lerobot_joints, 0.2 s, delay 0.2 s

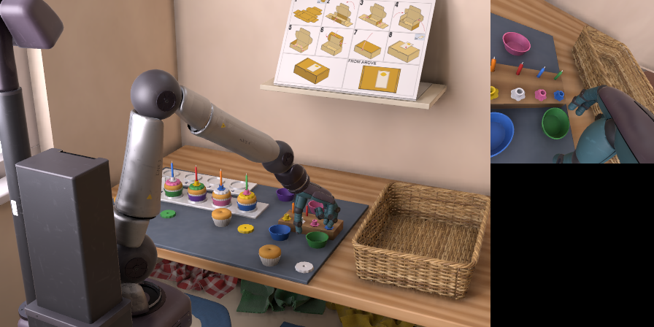R joints 37 13 8 111 -13 20 15, 484 -237 75, 0 0 -100, 83 -56 0, 69, tips 15 5 124, 23 89 126, 6 88 125, -10 40 66, -21 39 59. Torso joints 522. Camera -892 -821 830, 81 46 -37, 49 -87 -2
{"j1.pos": 36.8, "j2.pos": 13.5, "j3.pos": 7.6, "j4.pos": 110.6, "j5.pos": -13.0, "j6.pos": 19.7, "j7.pos": 15.1, "grip.pos": 72, "thumb_x.pos": 15.0, "thumb_y.pos": 4.6, "thumb_z.pos": 124.5, "index_x.pos": 23.5, "index_y.pos": 88.8, "index_z.pos": 125.6, "middle_x.pos": 5.8, "middle_y.pos": 88.2, "middle_z.pos": 125.4, "ring_x.pos": -9.9, "ring_y.pos": 40.0, "ring_z.pos": 66.2, "little_x.pos": -20.9, "little_y.pos": 39.2, "little_z.pos": 59.4, "t1.pos": 521.8}

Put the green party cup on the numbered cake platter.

{"j1.pos": 14.2, "j2.pos": 16.4, "j3.pos": -10.5, "j4.pos": 107.2, "j5.pos": -33.6, "j6.pos": 28.1, "j7.pos": 56.6, "grip.pos": 72, "thumb_x.pos": 15.0, "thumb_y.pos": 4.6, "thumb_z.pos": 124.5, "index_x.pos": 23.4, "index_y.pos": 89.2, "index_z.pos": 125.5, "middle_x.pos": 5.8, "middle_y.pos": 88.4, "middle_z.pos": 125.4, "ring_x.pos": -10.0, "ring_y.pos": 40.1, "ring_z.pos": 66.4, "little_x.pos": -21.1, "little_y.pos": 38.9, "little_z.pos": 59.7, "t1.pos": 521.8}
